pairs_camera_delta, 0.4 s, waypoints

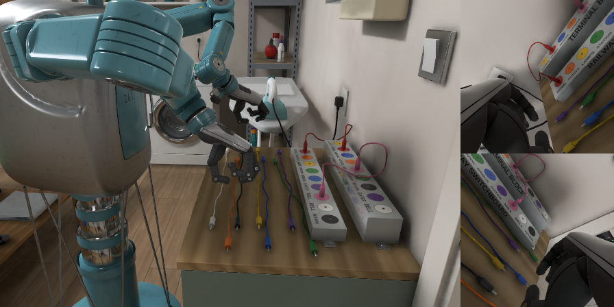R 10 68 714, 4 99 13, 99 -2 -13, 9, tips 17 29 106, 18 64 107, 6 43 74. L 70 -98 1088, 11 77 63, -98 17 -4, 9, tips 18 -30 106, 18 -65 108, 6 -43 74. Base. Camera 436, 0 -93 -37

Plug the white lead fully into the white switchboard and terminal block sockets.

R: position x=-54 y=+57 z=+13 rotation rx=-27.0 ry=-1.4 rz=+2.0 grip=+1 thumb thumb_x=+0 thumb_y=+0 thumb_z=+0 index index_x=+0 index_y=+0 index_z=+0 middle middle_x=+0 middle_y=+0 middle_z=+0 | L: position x=-76 y=+40 z=+79 rotation rx=+24.9 ry=+4.1 rz=+5.5 thumb thumb_x=+0 thumb_y=+0 thumb_z=+0 index index_x=-1 index_y=+0 index_z=+0 middle middle_x=+0 middle_y=+0 middle_z=+0 | base forward=+0 left=+0 turn_left=+0.0
